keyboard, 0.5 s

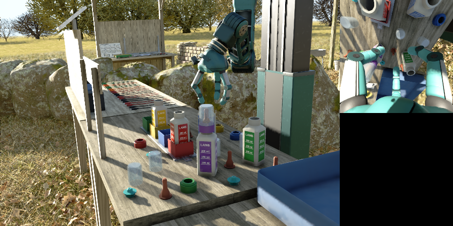R 134 236 1039, 0 100 3, 99 0 14, 61, tips 0 -39 152, 33 19 152, -34 20 152. Base. Camera 1250, -1 26 97, 100 5 0

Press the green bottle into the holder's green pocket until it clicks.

> d103 f18 s44 k1 q16
